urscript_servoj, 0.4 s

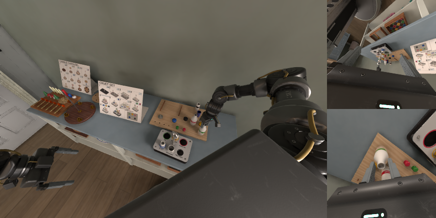R joints 76 70 -116 104 -52 -14 120, 368 -493 129, 0 0 -100, -1 100 0, 35. L joints 101 63 -119 126 -43 14 55, 389 249 319, -7 -57 -82, 99 -13 0, 110. Torso joints 894. Base. Camera 119 -35 816, 58 -29 -76, -45 -89 0
servoj([1.3215, 1.2167, -2.0204, 1.8119, -0.9138, -0.2359, 2.0917]) # right
rq_move(173) # right
servoj([1.7706, 1.1006, -2.0768, 2.2002, -0.7542, 0.2479, 0.9610]) # left
rq_move(0) # left
set_torso([0.894])
set_base([0.000, 0.000, 0.0000])

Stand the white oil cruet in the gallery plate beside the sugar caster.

servoj([1.3214, 1.2145, -2.0200, 1.8120, -0.9171, -0.2378, 2.0944]) # right
rq_move(254) # right
set_base([0.000, 0.000, -0.0005])
